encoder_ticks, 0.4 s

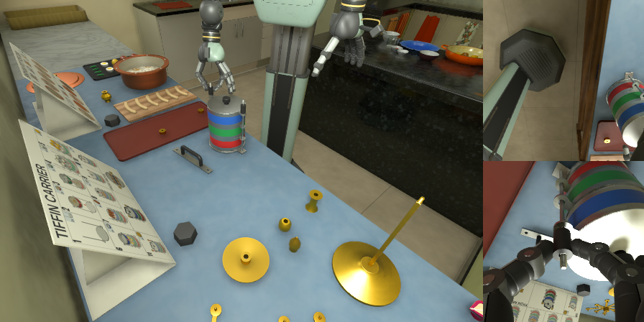R joints 110 38 -118 124 -63 -10 71, 492 -157 1061, 25 5 -97, -19 98 0, 11, tips 0 -16 144, 23 77 145, 0 13 146, -23 77 145. L joints 136 45 -127 123 -72 25 -53, 449 244 1182, -1 0 -100, 83 -56 0, 126, tips 0 85 139, 23 -84 140, 0 -84 140, -23 -84 140. Torso joints 866. Base. Camera 1237 248 1456, -70 -26 -67, -37 93 2
3297,2482,702,3454,1326,1935,2856,11,0,-16,144,23,77,145,0,13,146,-23,77,145,3590,2563,602,3445,1234,2327,1450,126,0,85,139,23,-84,140,0,-84,140,-23,-84,140,866,0,0,2048

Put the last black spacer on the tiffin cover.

3290,2481,700,3451,1329,1928,2853,0,0,-6,141,23,77,145,0,-3,139,-23,78,145,3590,2563,602,3445,1234,2327,1450,126,0,86,138,23,-85,140,0,-84,140,-23,-84,140,866,0,0,2048
